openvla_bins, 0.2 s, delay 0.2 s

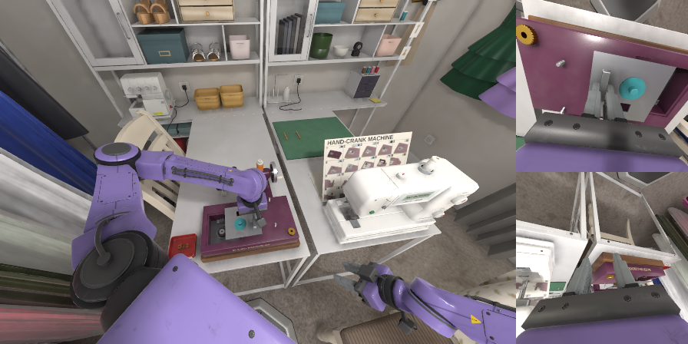R 262 310 525, -40 23 89, -74 50 -46, 40. L -17 169 644, 2 66 75, -99 13 -9, 12. Base. Camera 719, 0 -68 -74

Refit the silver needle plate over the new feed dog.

128 128 128 128 128 128 109 113 130 127 130 129 127 0 128 128 128
